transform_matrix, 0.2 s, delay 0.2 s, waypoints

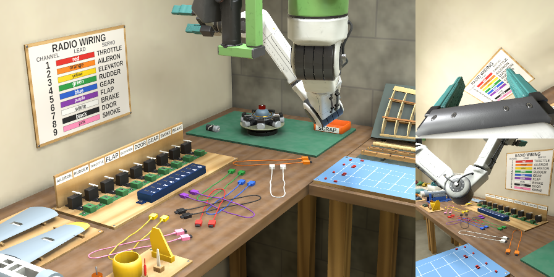R 888 -166 499, 99 16 2, 14 -75 -64, 94. Base. Camera -406 1360 756, 59 -74 -31, -79 -61 -3
matrix: 0.086 0.138 0.987 0.888 -0.636 -0.755 0.162 -0.166 0.767 -0.641 0.023 0.499; gripper: 0.094
base: 0.000 0.000 0.000

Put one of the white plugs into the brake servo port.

matrix: 0.453 -0.045 0.890 0.837 -0.455 -0.871 0.188 -0.077 0.767 -0.490 -0.415 0.418
